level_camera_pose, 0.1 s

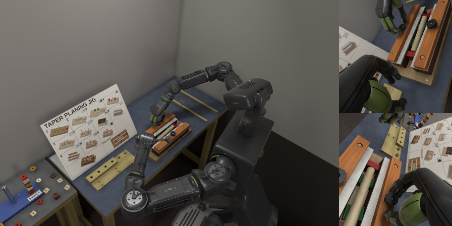R 17 1101 1090, 0 100 0, -77 0 -63, 32, tips 15 25 124, 24 72 126, 6 71 125, -10 40 66, -22 39 60. L -36 1067 856, 0 100 0, 14 0 -99, 37, tips 15 -21 124, 24 -72 126, 6 -73 125, -10 -40 66, -22 -39 59. Base. Camera 1204, 5 68 73, 100 -7 0
R504775523500600500423500437032t500500500i500500500m500500500r500500500l500500500 L491767464500600500514500401037t500500500i500500500m500500500r500500500l500500500 B500500500

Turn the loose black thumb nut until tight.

R503775527500600500422500437029i499497500m500497500r500500499
